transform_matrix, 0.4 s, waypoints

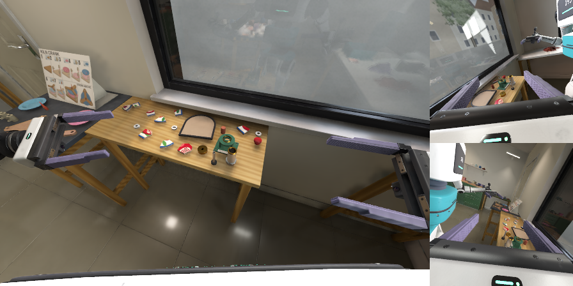R 296 -263 1066, 35 94 -7, 93 -33 19, 128. L 440 300 1042, 26 -96 -7, -95 -24 -18, 128. Base. Camera 144 -2 1326, 66 -2 -75, -2 -100 0
right matrix: -0.158 0.925 0.345 0.296 0.130 -0.327 0.936 -0.263 0.979 0.192 -0.069 1.066; gripper: 0.128
left matrix: -0.154 -0.955 0.255 0.440 -0.111 -0.240 -0.964 0.300 0.982 -0.177 -0.069 1.042; gripper: 0.128
base: 0.000 0.000 0.000

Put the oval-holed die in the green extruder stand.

right matrix: -0.153 0.926 0.344 0.299 0.129 -0.327 0.936 -0.263 0.980 0.188 -0.070 1.065
left matrix: -0.150 -0.956 0.253 0.443 -0.111 -0.238 -0.965 0.299 0.982 -0.173 -0.070 1.041
base: 0.077 -0.003 -0.080
